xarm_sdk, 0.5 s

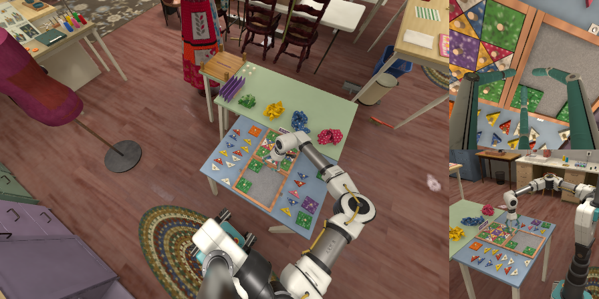R 563 94 63, 0 0 -100, -100 0 0, 38, tips 0 -25 200, 22 13 200, -22 12 200. Base. Camera 90 41 1034, 33 31 -89, 68 -73 -1
arm.set_servo_cartesian([563.4, 93.7, 62.8, -179.9, 0.3, -90.2])
arm.set_gripper_position(183)
arm.move_thumb(0.0, -25.4, 199.7)
arm.move_index(21.8, 12.7, 199.7)
arm.move_middle(-21.7, 12.4, 199.6)
base.move(0.0, 0.0, 0.0)

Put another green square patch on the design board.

arm.set_servo_cartesian([637.8, -15.6, 62.5, -179.7, 0.0, -89.6])
arm.set_gripper_position(184)
arm.move_thumb(0.0, -25.3, 199.8)
arm.move_index(22.1, 12.9, 199.8)
arm.move_middle(-21.8, 12.1, 199.7)
